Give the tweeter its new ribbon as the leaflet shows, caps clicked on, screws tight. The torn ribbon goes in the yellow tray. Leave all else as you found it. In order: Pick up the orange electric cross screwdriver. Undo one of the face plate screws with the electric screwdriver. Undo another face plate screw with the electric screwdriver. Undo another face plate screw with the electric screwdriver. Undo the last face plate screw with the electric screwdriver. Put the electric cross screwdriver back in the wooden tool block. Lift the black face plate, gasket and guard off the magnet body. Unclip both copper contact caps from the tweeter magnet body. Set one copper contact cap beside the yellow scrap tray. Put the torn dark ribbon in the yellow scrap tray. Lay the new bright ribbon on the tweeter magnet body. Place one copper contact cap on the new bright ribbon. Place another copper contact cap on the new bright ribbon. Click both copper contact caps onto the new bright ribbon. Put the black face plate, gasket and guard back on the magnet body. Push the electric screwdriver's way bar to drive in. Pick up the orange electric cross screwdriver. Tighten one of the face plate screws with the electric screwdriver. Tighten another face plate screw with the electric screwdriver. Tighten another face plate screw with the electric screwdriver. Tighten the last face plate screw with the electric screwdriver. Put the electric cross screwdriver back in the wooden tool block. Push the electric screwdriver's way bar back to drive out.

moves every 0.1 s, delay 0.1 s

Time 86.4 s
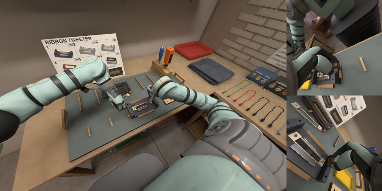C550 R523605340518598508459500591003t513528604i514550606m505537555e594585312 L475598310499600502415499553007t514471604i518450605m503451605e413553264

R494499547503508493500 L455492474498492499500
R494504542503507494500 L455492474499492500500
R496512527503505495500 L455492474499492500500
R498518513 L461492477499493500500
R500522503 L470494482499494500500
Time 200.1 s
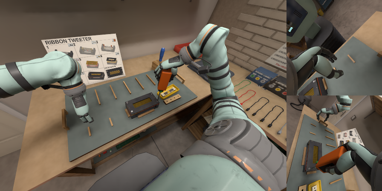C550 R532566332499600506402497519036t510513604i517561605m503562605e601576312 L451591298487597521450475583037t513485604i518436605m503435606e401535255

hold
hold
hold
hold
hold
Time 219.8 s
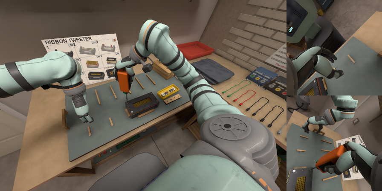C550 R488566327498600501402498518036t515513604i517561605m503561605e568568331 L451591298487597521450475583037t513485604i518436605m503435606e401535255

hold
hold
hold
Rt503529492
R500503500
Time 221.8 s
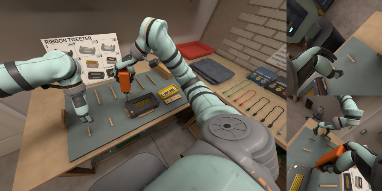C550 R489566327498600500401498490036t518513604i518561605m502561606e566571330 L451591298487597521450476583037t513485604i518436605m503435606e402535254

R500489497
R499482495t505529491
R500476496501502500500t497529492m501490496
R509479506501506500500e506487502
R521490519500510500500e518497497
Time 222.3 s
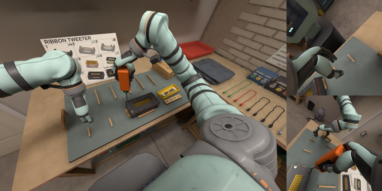C550 R489560327498600501400498491035t520513605i518561605m502560605e567565331 L451591298487597521450475583037t513485604i518436605m503435606e401535254

R531496530499514500500e527501494
R536496535500516500500e529499492
R536494536500516500500e529498491
R536494534501516499500e524497492
R536494533501517499500
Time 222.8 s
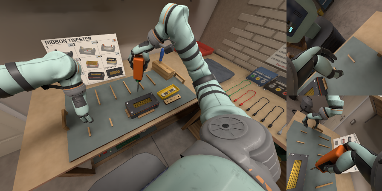C550 R505558343497600501401497515036t517513605i518561605m503561605e580565328 L451591298487597521450476583037t513485604i518436605m503435606e401535254

R535494534501517499500
R535494535501516500500t501529492m501490497e515498493
R535495536501515500500e509500495
R534496537500515499500e506498497
R532497538500515499500e502499499
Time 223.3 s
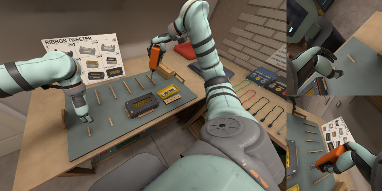C550 R526556365497600502412496546036t517513605i518561605m503561605e591563324 L451591298487597521450475583037t513485604i518436605m503435606e401535255

R530497539501514499500e497499502
R529498540501512499500e492498505
R528498540501512499500
R527498541501512499500
R527499541501512499500t502529492
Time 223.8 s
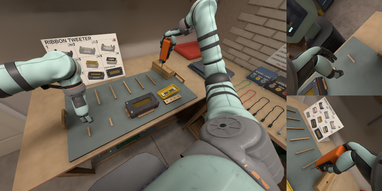C550 R543555388498600502426497567036t517513605i518561605m503561605e587560326 L451591298487597521450475583037t513485604i518436605m503435606e401535254

R527499540502512499500
R525499538502511499500
R522500533501510499500
R514505520501507499500
R505508508
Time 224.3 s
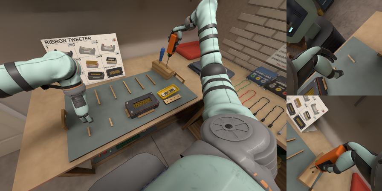C550 R557557409498600502440497580035t519513605i518561605m503560605e580553330 L451591298487597521450475583037t513485604i518436605m503435606e401535254

R501505501502501499500
R500500498
hold
hold
hold
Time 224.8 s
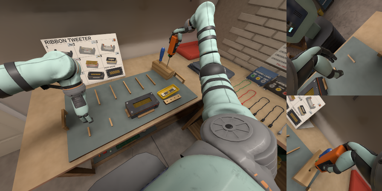C550 R557560411499600503441497581035t519513605i518561605m503560605e581555330 L451591298487597521450475583037t513485604i518436605m503435606e401535254

hold
R501496499500497499500
R502497500499494498500
R502500500
R500502498
R500506497
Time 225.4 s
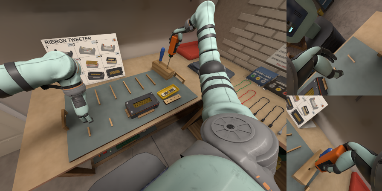C550 R558561411500600502437499578035t519513605i518561605m503560605e579553331 L451591298487597521450476583037t513485604i518436605m503435606e401535254

R500508497
R500504498
hold
R499497497
hold
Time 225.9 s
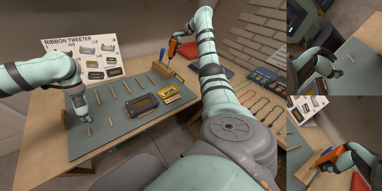C550 R558564411500600502437498578035t519513605i518561605m503560605e580555330 L451591298487597521450476583037t513485604i518436605m503435606e401535254

hold
hold
hold
R499507498
R499517498
R500522498
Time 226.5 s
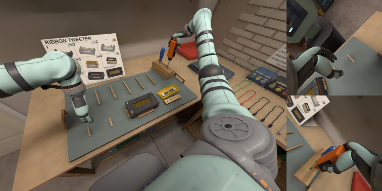C550 R558568411500600502437498578035t519513605i518561605m503560605e581558329 L451591298487597521450476583037t513485604i518436605m503435606e401535254

R500522497
R500517497t501529492m500491498e497514498
R499510498t500522495i499486496m500494498
R499504498t500508499i500495499m500498499
Rt500499500i500501500m500501500
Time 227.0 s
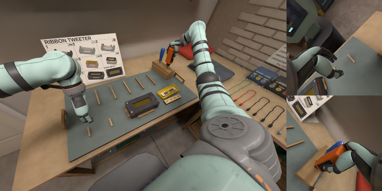C550 R558578411500600502437498578036t520512605i518562605m503561605e581564328 L451591298487597521450476583037t513485604i518436605m503435606e401535254

Rt500499500m500501500
Rt500498500i500501500m500502500
Rt500498500i500502500m500502500
Rt500496500i500504500m500504500
hold
Rt497498500i500504500m501505500
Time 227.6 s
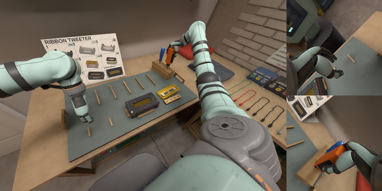C550 R558578412500600502437498578045t520508605i518566605m503565605e581564328 L451591298487597521450476583037t513485604i518436605m503435606e401535255

Rt495500500
Rt495499500i500504500m501505500
Rt496499500m500504500
hold
hold
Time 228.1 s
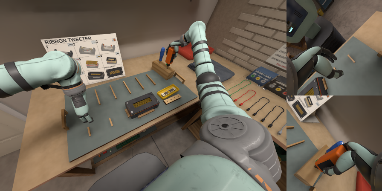C550 R558578412500600502437498578053t514506605i518571605m503572605e581564328 L451591298487597521450476583037t513485604i518436605m503435606e401535255

Rt499498500i500503500m500503500
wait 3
Rt500497500i500503500m500503500
hold
Rt500497500
hold
Rt500498500i500502500m500502500
R499497496499502500500
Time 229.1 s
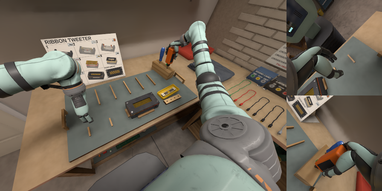C550 R558578412500600502437498578063t513501605i518577605m503577605e581564328 L451591298487597521450475583037t513485604i518436605m503435606e401535255

R500496496498505500500t500497500i500503500m500503500
R507495501499505500500t500497500i500503500m500503500
R515494507499504501500
R521494510500504502500
R522497508501505503500
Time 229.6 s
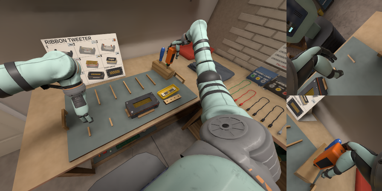C550 R562576413500600500443500582070t513498605i518581606m503581605e581562329 L451591298487597521450475583037t513485604i518436605m503435606e401535255

R516500500501509506500
R509503491501513509500
R505505487501515510500
R504505487501515511500
R504505487502515511500
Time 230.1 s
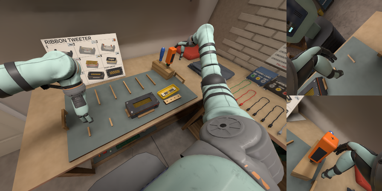C550 R569578412485599503463491592071t513497605i518581606m503581605e589569323 L451591298487597521450475583037t513485604i518436605m503435606e401535255

R504506487501515511500
R504506487501515511500
R504506487501515511500
R504506487501514511500
R503506488501514511500
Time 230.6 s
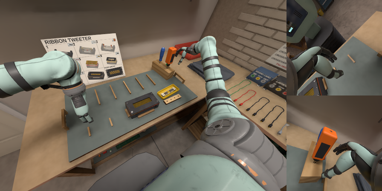C550 R571581407468594512491484598071t513497605i518581606m503581605e596578314 L451591298487597521450476583037t513485604i518436605m503435606e401535255

R501505490501515510500
R499504493501515510500e496518490
R496503496501515511500
R494502499501515511500
R494501501501514510500
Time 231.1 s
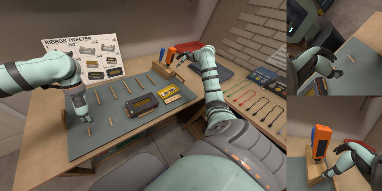C550 R570585404454585527525484595071t513497605i518581606m503581605e596590306 L451591298487597521450476583037t513485604i518436605m503435606e401535255

R493500501501514510500
R493501500502515511500
R493501500502515511500
R493501501501515511500
R492501501501515510500
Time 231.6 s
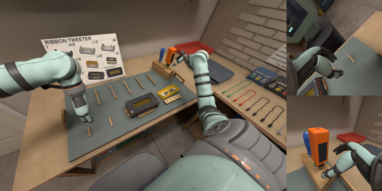C550 R567586405447573542554490584071t513497605i518581606m503581605e588597305 L451591298487597521450475583037t513485604i518436605m503435606e401535255

R492501500501515510500
R492502500501515511500
R492501501502515511500
R492501501502515510500
R493500500501513509500
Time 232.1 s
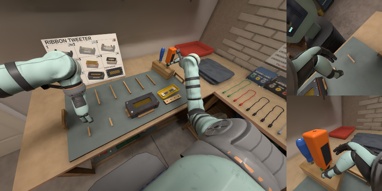C550 R563587407448561559576502565071t513497605i518581606m503581605e576604305 L451591298487597521450475583037t513485604i518436605m503435606e401535255

R494500500501511507500
R496499500501507504500
R499499499
R500498498500500500500
hold
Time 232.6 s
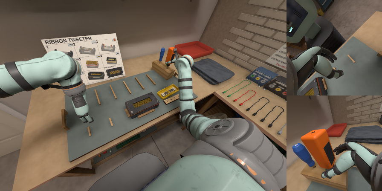C550 R561588408451556567584509554071t513497605i518581606m503581605e571605305 L451591298487597521450475583037t513485604i518436605m503435606e401535255

R500498499t500501500i500499500m500499500
R497500503500501500500t500505501i499497501m500498500
R495502506500502500500t500501500i500499500
R494504506500502500500t500501500m500499500
R496504505t500506500i500496500m500498500
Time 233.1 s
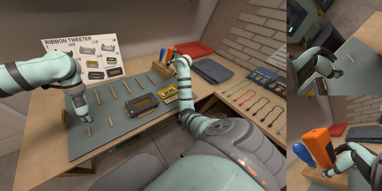C550 R560589410452556568585509552067t513500605i518579606m503579605e569605306 L451591298487597521450475583037t513485604i518436605m503435606e401535255

R498501502t500502500i500498500m500495500
R499499500t500502500i500497500
R498499498t500502500i500497500m500495500
R497498497m500495500
Ri500497500m500495500
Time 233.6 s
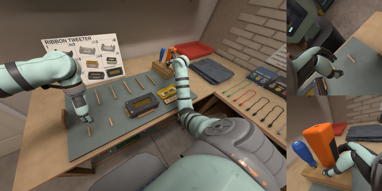C550 R559591411452556568585509552058t513504605i518575606m503574605e568605306 L451591298487597521450475583037t513485604i518436605m503435606e401535255

R498498498t500504500i500497500m500500499
R497498497t500507500m500501500
Rt500502500i500497500
Rt500502499
Rt500502500i500497500m500500499
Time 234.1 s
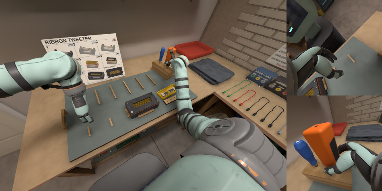C550 R558591411452556568585509552052t513509605i518571606m503576605e568605306 L451591298487597521450475583037t513485604i518436605m503435606e401535255

Rt500503500i500497500m500500499
R500499499t500504500i500496500
Rt500501499i500500499m500499500
Rt500507499i500496499m500496500
Rt500514498i500492499m500494500
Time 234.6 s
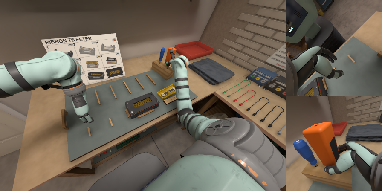C550 R558591411452556568585509552046t513512604i518567605m504576605e568605306 L451591298487597521450475583037t513485604i518436605m503435606e401535255

Rt501518497i500489499m500492500
hold
Rt501519496i499488498m500489499
Rt501519496i499486497m500492499
Rt501516497i500487498
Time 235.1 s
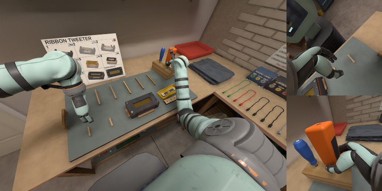C550 R558591411452556568585509552038t513517604i517565605m504568605e568605306 L451591298487597521450475583037t513485604i518436605m503435606e401535255

Rt500512498i500490498m500498500
Rt500508499i500492499m500499500
Rt500506499i500495499m500500501
R500497499t500502500i500498500m500499500
R500496499t501500500i500501500m500500499
Rt500499500i500501500m500501499
R500496498t500501500m500501500
R501495496t501500500m500501500
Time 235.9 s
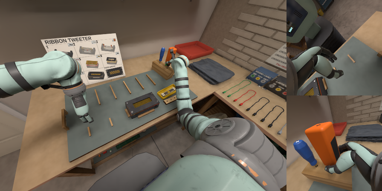C550 R558591411452556568585509552041t513514605i517567605m504569604e568605306 L451591298487597521450476583037t513485604i518436605m503435606e401535255

R503493494t500498500i500502500m500503500
R506489489t500489500i500509500m500509501
R509483484t500483500i500514500m500514501
R510476482t500487500m500510501
R510470481i500505500m500504500
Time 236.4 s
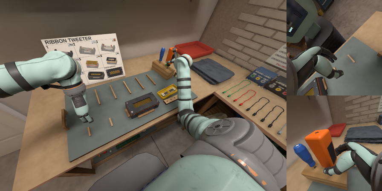C550 R561585406452556568585509552065t513502605i517578606m503580606e569605305 L451591298487597521450476583037t513485604i518436605m503435606e401535255

R510465481m500499500e500493508
R509464481e499491511
R507469484e497491510
R506477488
R503486493
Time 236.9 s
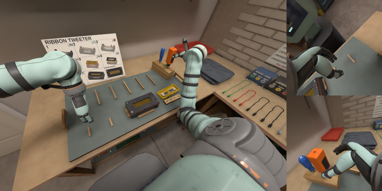C550 R566569397452556568585509552071t513498605i517581606m503581606e568602310 L451591298487597521450475583037t513485604i518436605m503435606e401535255

hold
hold
hold
hold
hold
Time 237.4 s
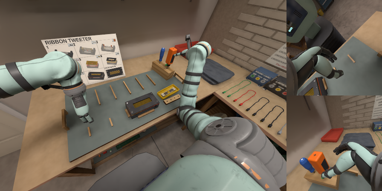C550 R567567396452556568585509552071t513498605i517581606m503581606e567602310 L451591298487597521450476583037t513485604i518436605m503435606e401535255

hold
hold
hold
hold
hold
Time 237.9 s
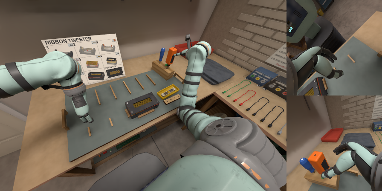C550 R567567396452556568585509552071t513498605i517581606m503581606e567602310 L451591298487597521450475583037t513485604i518436605m503435606e401535255

done
